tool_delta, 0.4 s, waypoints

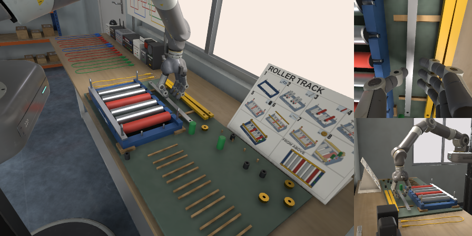R 8 485 872, -4 100 -3, 85 5 53, 24, tips 0 -24 176, 30 23 178, 0 23 178, -30 23 178. Base. Camera 1363, 5 58 81, 100 -8 0

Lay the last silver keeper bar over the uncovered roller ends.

R500488497490500500501t500499500i500500500m500500500r500499500 B500500501
